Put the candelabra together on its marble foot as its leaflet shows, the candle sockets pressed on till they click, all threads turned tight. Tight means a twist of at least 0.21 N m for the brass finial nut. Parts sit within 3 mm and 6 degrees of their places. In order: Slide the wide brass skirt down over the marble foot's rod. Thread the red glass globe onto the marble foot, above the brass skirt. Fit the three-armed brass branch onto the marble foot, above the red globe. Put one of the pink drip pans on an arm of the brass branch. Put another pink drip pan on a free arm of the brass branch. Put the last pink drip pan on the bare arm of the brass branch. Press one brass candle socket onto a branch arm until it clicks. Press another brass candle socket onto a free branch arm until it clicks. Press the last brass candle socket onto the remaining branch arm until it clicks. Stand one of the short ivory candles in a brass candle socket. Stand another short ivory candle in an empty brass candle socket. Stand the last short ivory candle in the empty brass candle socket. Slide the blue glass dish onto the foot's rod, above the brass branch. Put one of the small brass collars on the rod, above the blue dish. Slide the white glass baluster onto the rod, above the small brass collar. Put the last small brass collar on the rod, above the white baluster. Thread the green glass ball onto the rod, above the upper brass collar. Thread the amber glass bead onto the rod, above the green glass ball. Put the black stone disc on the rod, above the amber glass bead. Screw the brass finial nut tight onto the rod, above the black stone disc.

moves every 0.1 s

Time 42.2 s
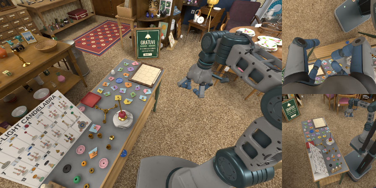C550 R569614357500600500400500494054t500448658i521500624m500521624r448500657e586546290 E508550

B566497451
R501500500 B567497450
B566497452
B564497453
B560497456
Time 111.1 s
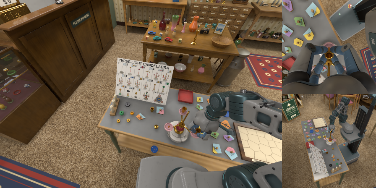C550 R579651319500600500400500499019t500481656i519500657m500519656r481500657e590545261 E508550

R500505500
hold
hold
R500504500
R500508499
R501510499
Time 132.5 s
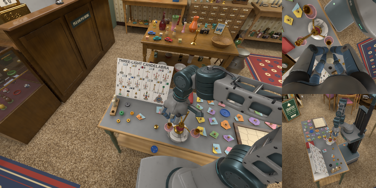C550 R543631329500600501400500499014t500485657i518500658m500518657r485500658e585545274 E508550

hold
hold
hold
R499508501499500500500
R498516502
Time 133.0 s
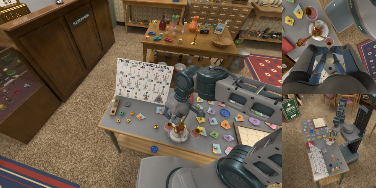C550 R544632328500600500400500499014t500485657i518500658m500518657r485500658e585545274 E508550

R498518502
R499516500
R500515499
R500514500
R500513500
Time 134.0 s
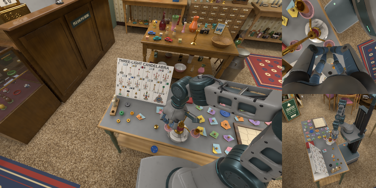C550 R543644329500600500400500499014t500485657i518500658m500518657r485500658e582546278 E508550

Rt500508496i487499494m500489494r514499493
Rt500503499i496500498m500496498r505500498
R500499500t500499500i501500500m500501500r499500500
Rt500497500i503500500m500503500r497500500
R500499500t500495500i505500500m500505500r495500500
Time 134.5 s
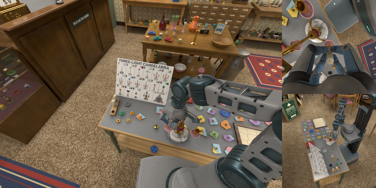C550 R543644329500600500400500499019t500482658i521500658m500520657r483500659e582546278 E508550

R500492500t500483499i516500499m500517500r481500498
R500482500t500484499i514500499m500515500
R500473500t500489500i509500500m500509500r487500499
R499470501i503500500m500503500r495500500e504500490
R493477504500498500500r499500500
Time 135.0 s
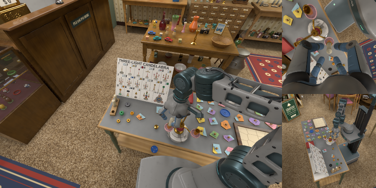C550 R543634329500600500400500499049t500466658i534500658m500534657r466500657e584545274 E508550

R485487509500496500500
R472500518500494500500
R461509525500492500500
R456514527500491500500
R455516527500491500500
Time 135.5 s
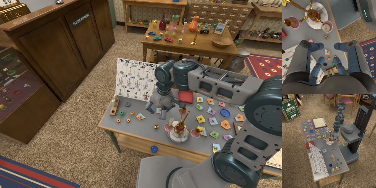C550 R525634340500600499401500485049t500466658i534500658m500534657r466500657e574547288 E508550

R455517527500491500500
R454519528501491500500
R454519528501491501500
R455519528501491501500
R456519528501490501500e462521532
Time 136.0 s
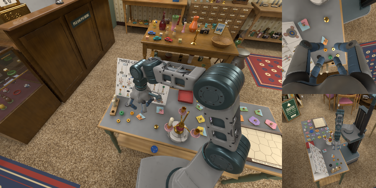C550 R501644354501600499405500469049t500466658i534500658m500534657r466500657e554555308 E508550

R455520528501490501500e462525530
R455519527501491501500
R455519528501491501500
R455520528501491500500
R455520528501491500500
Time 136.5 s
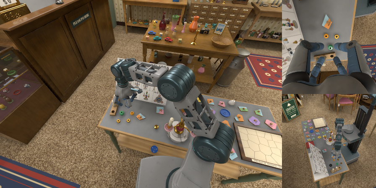C550 R477655369501600499412500453049t500466658i534500658m500534657r466500657e533568324 E508550

R455519528501491501500
R456518527501491501500
R460517525501492501500
R466515521501493501500
R475510516501494501500
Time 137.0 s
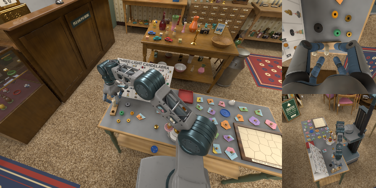C550 R458663380501600499419500441049t500466658i534500658m500534657r466500657e512582336 E508550

R484506511
R492503506
R498501502501499501500
hold
hold
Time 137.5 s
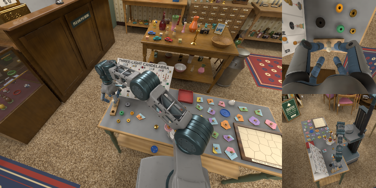C550 R453665383500600500421500438049t500466658i534500658m500534657r466500657e508585338 E508550

R500509500t500506500i495500500m500495500r505500500
R500519501e499512502
R501527501t500506500i495500500m500495500
R500528501t500506500i495500500m500495500r505500500
R500523500t500506500i495500500m500495500r505500500
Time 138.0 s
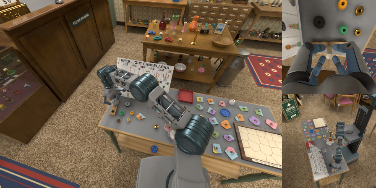C550 R453675383500600499421500438034t500474658i528500658m500528657r472500657e507590339 E508550

R500516499t500506500i495500500m500495500r505500500
R501508500t500506500i495500500m500495500r505500500
R501503500t500506500i495500500m500495500r505500500
Rt500506500i495500500m500495500r505500500
Rt500506500i495500500m500495500r505500500
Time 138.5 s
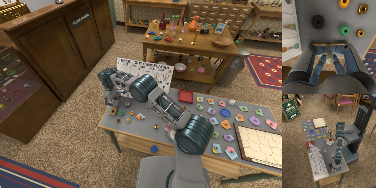C550 R453678383500600500421500438018t500483658i521500658m500521658r479500657e506592339 E508550

Rt500506500i495500500m500495500r505500500
Rt500501499i495500500m500499500r505500500
Ri499500500m500500499r505500500
Rt500505498i497500498m500495498r502500499
Rt500509497i491500495m500489495r507500496
R500499500t500512495i485500492m500484493r512500493
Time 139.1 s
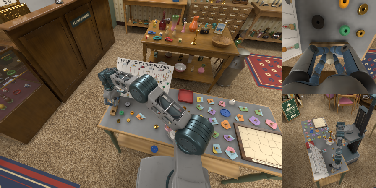C550 R453678383500600500421500438015t500486658i518500658m500520658r483500658e506592339 E508550

R500492500t500509496i488500495m500486494r510500495
R500485500i489500495
R501480499500501500500t500509496i489500495r510500495
R505478498i488500494
R517477496500502499500m500485493
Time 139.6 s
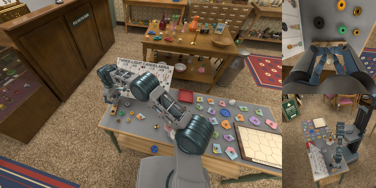C550 R454671383500600500421500439014t500487658i517500657m500520658r484500657e508587338 E508550

R532477493500503499500r511500494
R542478490500504500500t500510495i487500494e539477487
R547479488500505500500i486500492m500483492r513500493
R550481487499505500500t500512494i484500492m500482491r514500493
R550482486499505500500
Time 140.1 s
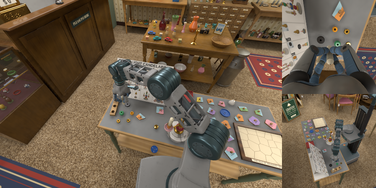C550 R475660378500600501416500445014t500487658i517500657m500520658r484500657e527575331 E508550

R550483487499505500500
R551484487499505499500t500511494
R551484487499504499500
R551484487499504500500
R551484487500505500500
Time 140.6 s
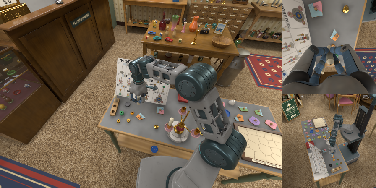C550 R502651371500600500412500453014t500487658i517500657m500520658r484500657e548562320 E508550

R550484487500505499500
R550484487499505499500
R550484488499505499500e531488476
R551484488499505500500e531490476
R550484487499505500500e530490474
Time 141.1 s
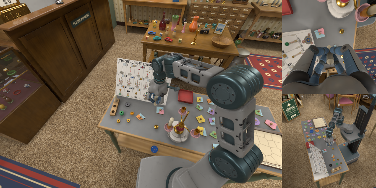C550 R529643365500600501408500461014t500487658i517500657m500520658r484500657e566555307 E508550

R550484487499504500500
R550484487499504499500
R551484487500505499500
R549485488500505500500
R545486489500504500500
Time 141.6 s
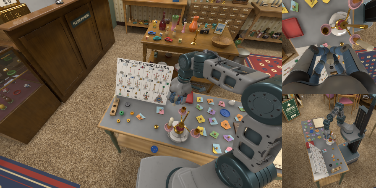C550 R556635358500600501405500469014t500487658i517500657m500520658r484500657e580549293 E508550

R538488490499504499500
R528491493499503499500
R518494496
R509497498500501500500
Ri485501492r514501493
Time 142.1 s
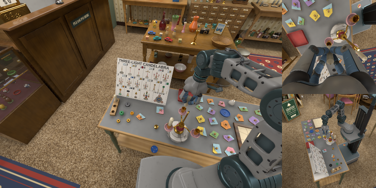C550 R569630355500600500404500473014t500487658i517500657m500520658r484500657e585548286 E508550

Ri485501492r514501493
Ri485501492r514501493
R500501500i485501492m501482491r514501492
R499508501i485501492m501482491r514501492
R499516503i485501492m501482491r514501492
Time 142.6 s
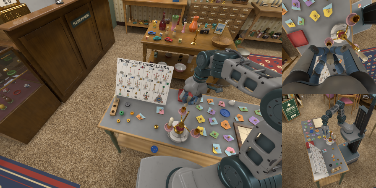C550 R569632355500600500404500473014t500487658i517500657m500520658r484500657e585548287 E508550

R499518502i485502492m501482491r514502493
R500517501i484502492m501482491r514502493
R500515500i484502492m501482491r514502493
R500514500i485502492m501482491r514502493
R500513499i485502492m501482491r514502493
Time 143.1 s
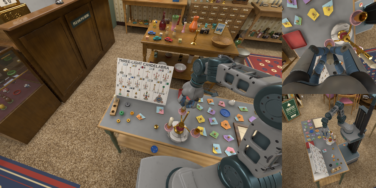C550 R569641355500600500404500473014t500487658i517500657m500520658r484500657e584549290 E508550

R500512500t500510495i485502492m501482491r514502493
R500508500i485502492m501482491r514502493
Ri485502492m501482491r514502492
Ri485502492m501482491r514502492
Ri485502492m501482491r514502493
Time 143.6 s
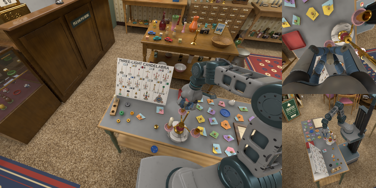C550 R569644355500600500404500473014t500487658i517500657m500520658r484500657e584549291 E508550

Ri484502492m501482491r514502493
Rt500508496i488502494m501486494r510502495
R500499500t500503499i496501498m500495498r504501498
Rt500499500i501500500m500501500r499500500
Rt500497500i503500500m500503500r497500500
R500499500t500495500i505500500m500505500r495500500
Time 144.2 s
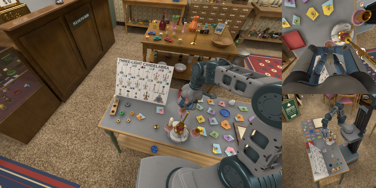C550 R569644355500600500404500473019t500484658i519500658m500522658r481500657e584549291 E508550

R500491500t500480499i517500500m500516499r482500500
R500481500t500481499r484500500
R500473500t500487499i511500499m500508499r489500500
R499470501i504500500
R491477504499499500500
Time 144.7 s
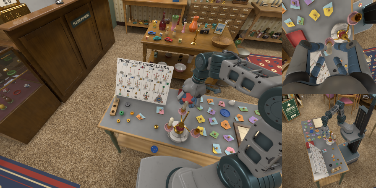C550 R569632356500600501404500473050t500465657i535500657m500535657r466500657e584548288 E508550

R481488507499498500500
R466500512500497499500
R455507516500496499500e483508525
R449512518500496500500e477510529
R448514519500496501500e476511531
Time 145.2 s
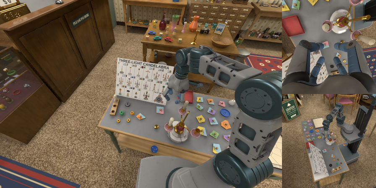C550 R548634363501600500405500468050t500465657i535500658m500535657r466500657e577550297 E508550

R449516519500495501500e475511530
R449517519500495500500e472513530
R449517518501496500500
R449517518501496500500
R449517518501496501500
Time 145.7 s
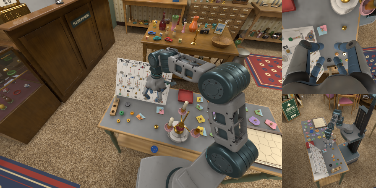C550 R521643373501600499408501460050t500465657i535500658m500535657r466500657e561557314 E508550

R449517519500495501500
R449517518500495500500
R449517518501496500500
R449517518501496501500e464523523
R449517519501496501500e463527523
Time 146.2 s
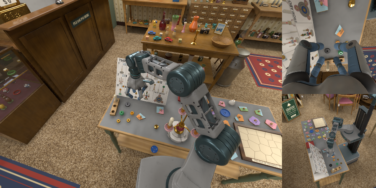C550 R493651382500600499412500453050t500465657i535500658m500535657r466500657e541567329 E508550

R449517519501496500500
R449517518501495500500
R449517518501495501500
R451517519501496501500
R454515517501496501500
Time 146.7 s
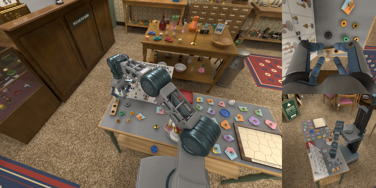C550 R466661391501600499416500446050t500465657i535500658m500535657r466500657e518583340 E508550

R459513515501497500500
R470509511501498500500
R481507508501498501500
R492503505
hold
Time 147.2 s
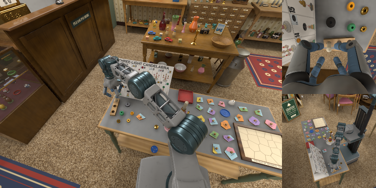C550 R455665396500600499418500443050t500465657i535500658m500535657r466500657e504592344 E508550

hold
hold
R501509500t500504500i494500499m500495500r505500500
R501518500
R500526500t500504500i494500500m500495500e499514502
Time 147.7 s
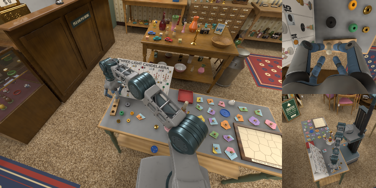C550 R455670396500600500418500443043t500469657i530500657m500531657r470500657e505593345 E508550

R500528500t500504500i495500500m500495500r505500500e500516502
R500524500t500504500i496500500m500495500r505500500
R500516500t500504500i495500500m500495500
R500508500t500504500i495500500m500495500r505500500
Rt500504500i495500500m500495500r505500500
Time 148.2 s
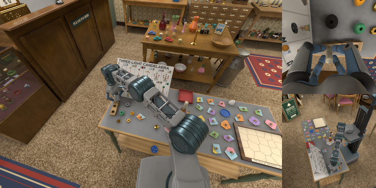C550 R455679396500600500418500443030t500475657i523500657m500524657r476500657e504599345 E508550

Rt500504500i495500500m500495500r505500500
Rt500504500i495500500m500495500r505500500
Rt500504500i495500500m500495500r505500500
Rt500504500i495500500m500495500r505500500
Rt500504500i495500500m500495500r505500500
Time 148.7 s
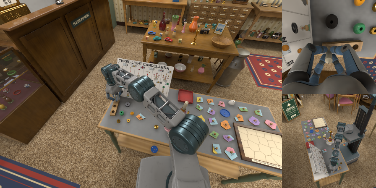C550 R455679396500600500418500443017t500481657i518500658m500518658r482500658e504599345 E508550

Rt500505500i500500499m500500499r500500499
Rt500501500i497500499m500498499r502500499
R500499500t500503498i491500496m500491496r509500496
R500493500t500506496i485500493m500485493r515500493
R500485499t500509495i483500491m500483491r517500491
R500478499m500484492r516500492
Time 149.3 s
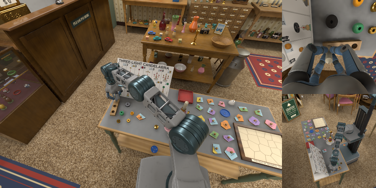C550 R455676396500600500418500443014t500483657i516500658m500516657r483500657e504597345 E508550

R500473500
R500463501
R500454500
R501447498
R504445496500501499500
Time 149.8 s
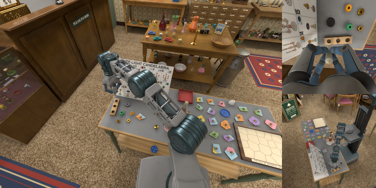C550 R455655396500600500418500443014t500483657i516500658m500516657r483500657e505587344 E508550

R507445492e502471489
R512448487e507464486
R519453481e517461482
R524458474e526464478
R530466468e535467475
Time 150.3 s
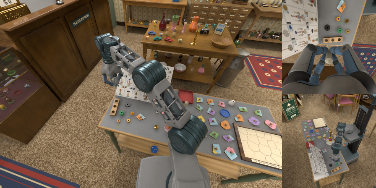C550 R462630387500600501418500443014t500483657i516500658m500516657r483500657e513570335 E508550

R534475464499501500500e542472475
R537484461e547478474
R539489459e547479471
R539494459e546479469
R540497460
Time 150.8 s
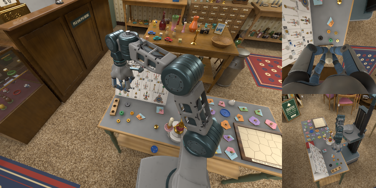C550 R482620367500600501417500444014t500483657i516500658m500516657r483500657e536556320 E508550

R541498462
R543497463499501500500
R544498464
R546498466
R547498469499500499500
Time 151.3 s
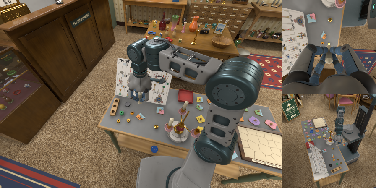C550 R505619348499600501417500445014t500483657i516500658m500516657r483500657e560547302 E508550

R548498470
R550498473
R551497475
R552497477499501500500
R552498479
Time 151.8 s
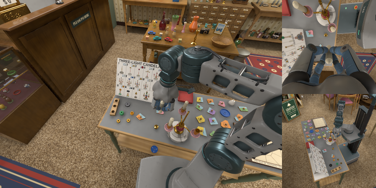C550 R531618334500600501416500445014t500483657i516500658m500516657r483500657e582545283 E508550

R553498482
R554498484
R554500484
R554502483
R553507484500501499500
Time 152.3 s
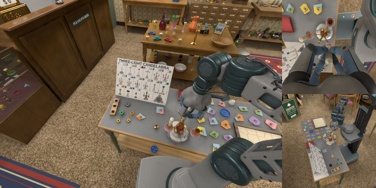C550 R560617325499600500416499445014t500483657i516500658m500516657r483500657e593547261 E508550

R550513485
R542521488
R531526491
R518524495
R508518498
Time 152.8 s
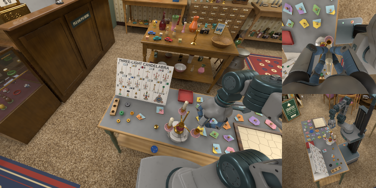C550 R579628320499600500416500446014t500483657i516500658m500516657r483500657e592547250 E508550

R502510500
hold
hold
hold
R498508500
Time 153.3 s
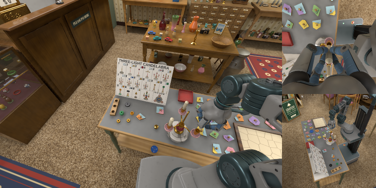C550 R580631320500600500416500446014t500483657i516500658m500516657r483500657e592547251 E508550

R497516500
R497518501i484501491r516501492
R499516500i484501491r516501492e500495509
R500515500i484501492r516501492
R500514499500501500500i484501492r516501492
